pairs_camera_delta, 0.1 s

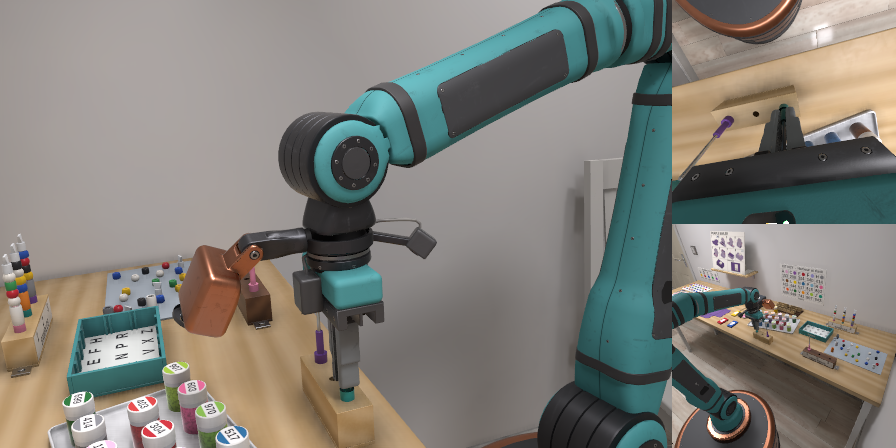R 10 153 605, 6 97 25, 33 22 -92, 7. Base. Camera 379, -6 -97 -25

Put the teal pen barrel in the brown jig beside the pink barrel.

position x=-1 y=-25 z=-7 rotation rx=-0.1 ry=+0.0 rz=+0.1 grip=-7 | base forward=+0 left=+0 turn_left=+0.0
